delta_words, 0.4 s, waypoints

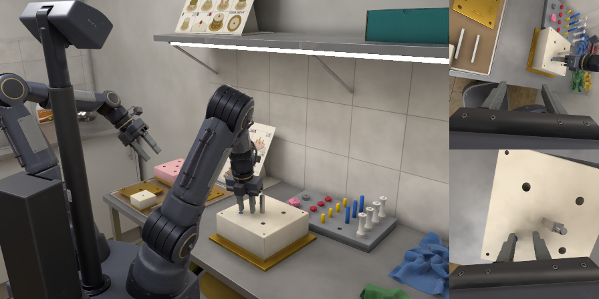R 53 626 1196, 9 99 15, 88 -1 -48, 30. L -267 464 1307, 60 79 -9, 65 -55 -53, 64. Base. Camera 749, -1 33 94, 100 3 0

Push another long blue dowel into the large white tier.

R right 14 up 20 near 60 tipaway 1 tipright 1 L left 1 near 1 tipaway 0
